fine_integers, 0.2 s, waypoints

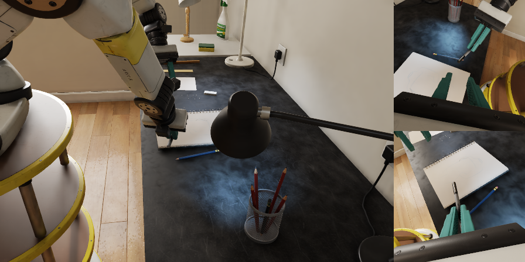R 564 23 101, 20 58 -79, 95 -33 0, 9. L 565 204 169, 12 -68 -72, -98 -18 1, 36. Camera 486 -770 613, 16 83 -53, 99 -16 4
56367,2278,10102,-21686,-15458,-7434,909,56519,20380,16871,19484,-16244,7754,3588

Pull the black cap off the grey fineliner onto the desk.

56085,5058,11011,-19609,-17392,-6684,0,56135,19100,15102,18609,-17562,6989,3588
